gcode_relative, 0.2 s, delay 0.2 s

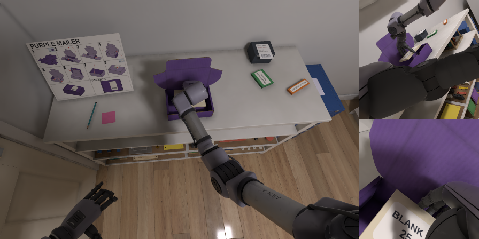R 620 -259 915, 0 0 -100, 94 -34 0, 96, tips 15 -14 123, 26 102 125, 5 102 125, -16 103 122, -37 89 109. L 300 221 970, 13 -23 -97, -49 83 -26, 77, tips 120 3 40, 24 -89 123, 5 -87 120, -14 -84 117, -42 -112 96. Base. Camera 215 -26 1662, 38 -18 -91, -42 -91 0

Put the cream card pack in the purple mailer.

T1 G91 G1 X-0.1 Y-0.2 Z-24.7 A-0.3 B-0.7 C0.0 S86.1
T2 G91 G1 X0.0 Y0.0 Z0.0 A0.0 B0.0 C0.0 S76.2
